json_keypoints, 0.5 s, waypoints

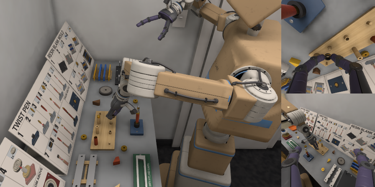R 401 -139 382, 55 70 -45, 80 -60 4, 126, tips 0 -74 146, 0 74 147. L 481 116 66, 31 -12 -94, 35 94 0, 12, tips 0 14 146, 0 -15 146. Base. Camera 231 809 784, 15 -77 -62, -97 -25 7
{"right": {"points": [335.0, -223.6, 436.1, 342.5, -95.4, 379.1, 459.2, -183.1, 384.4], "thumb": [0.0, -74.4, 146.1], "index": [0.0, 73.6, 146.7]}, "left": {"points": [444.2, 130.2, 179.6, 486.8, 131.2, 66.3, 475.6, 101.1, 66.3], "thumb": [0.0, 13.9, 145.9], "index": [0.0, -14.9, 146.1]}, "base": [0.0, 0.0, 0.000]}

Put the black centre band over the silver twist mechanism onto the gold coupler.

{"right": {"points": [334.4, -223.4, 436.4, 341.9, -95.3, 379.3, 458.6, -183.0, 384.6]}, "left": {"points": [339.4, 118.4, 285.8, 378.8, 109.5, 172.3, 369.6, 91.8, 172.3], "thumb": [0.0, 9.3, 144.2], "index": [0.0, -8.7, 143.9]}}
